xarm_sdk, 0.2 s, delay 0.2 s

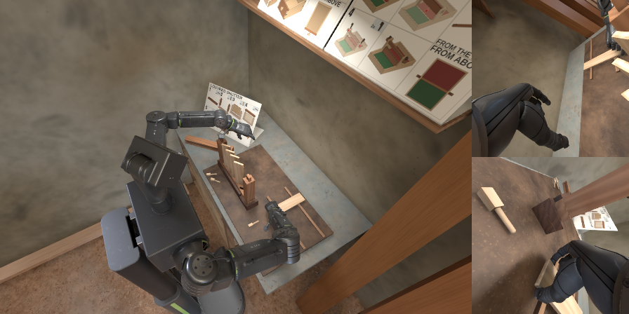R 509 41 37, 37 1 -93, -2 100 0, 31, tips 13 9 104, 13 69 106, 5 37 55, -8 33 51, -18 33 45. L 541 370 288, 32 11 -94, -71 69 -16, 42, tips 12 -2 105, 12 -76 106, 5 -36 62, -8 -34 56, -18 -33 50. Base. Camera 112 -436 1278, 25 57 -78, 88 -46 -5
right.set_servo_cartesian([509.4, 40.8, 37.1, 179.8, 21.8, -179.0])
right.set_gripper_position(329)
right.move_thumb(12.7, 8.9, 104.4)
right.move_index(13.1, 68.6, 105.6)
right.move_middle(5.2, 36.8, 54.8)
right.move_ring(-8.2, 33.2, 50.6)
right.move_little(-17.8, 32.7, 45.2)
left.set_servo_cartesian([541.5, 369.8, 288.5, -170.3, 17.1, -131.3])
left.set_gripper_position(440)
left.move_thumb(12.4, -1.8, 104.7)
left.move_index(12.3, -76.1, 105.6)
left.move_middle(5.4, -36.2, 61.9)
left.move_ring(-8.0, -33.9, 55.7)
left.move_little(-17.6, -32.6, 49.7)
base.move(0.0, 0.0, 0.0)

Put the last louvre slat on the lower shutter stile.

right.set_servo_cartesian([511.0, 40.2, 51.6, 179.9, 21.9, -179.0])
right.set_gripper_position(172)
right.move_thumb(13.6, 21.7, 103.4)
right.move_index(14.0, 56.2, 104.5)
right.move_middle(5.2, 37.3, 53.5)
right.move_ring(-8.2, 33.6, 48.2)
right.move_little(-17.8, 33.7, 43.2)
left.set_servo_cartesian([541.4, 369.9, 288.6, -170.3, 17.1, -131.3])
left.set_gripper_position(442)
left.move_thumb(12.4, -1.9, 104.8)
left.move_index(12.4, -76.3, 105.6)
left.move_middle(5.4, -36.5, 61.5)
left.move_ring(-8.1, -33.9, 55.3)
left.move_little(-17.4, -32.5, 49.6)
base.move(0.0, -0.1, 0.0)
